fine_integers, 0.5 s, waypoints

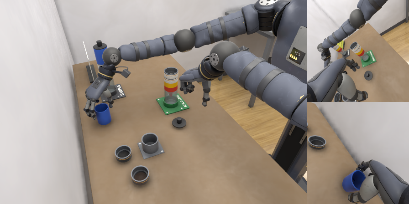R 748 -319 61, 0 0 -100, 92 39 0, 72, tips 15 3 125, 24 90 125, 6 90 125, -10 40 66, -21 39 59. L 447 -104 180, 0 0 -100, -17 99 0, 71, tips 15 -3 124, 24 -89 125, 6 -89 125, -10 -40 66, -21 -40 59. Camera 781 387 630, -27 -73 -63, -92 38 -5
74839,-31875,6129,-17339,-26189,-48,7153,1530,337,12455,2418,9021,12541,643,8959,12505,-1001,4036,6591,-2127,3859,5908,44677,-10417,17971,2717,-31285,-26,7079,1530,-348,12446,2421,-8913,12542,600,-8940,12533,-1001,-4035,6593,-2127,-3950,5906

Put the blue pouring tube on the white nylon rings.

74845,-31870,6140,-17341,-26193,-42,5606,1543,1050,12456,2415,8090,12540,639,8036,12508,-1008,4027,6522,-2086,3874,5869,44672,-10430,17968,2713,-31285,-31,7113,1538,-356,12448,2417,-8931,12541,595,-8992,12534,-1008,-4012,6571,-2098,-3951,5910
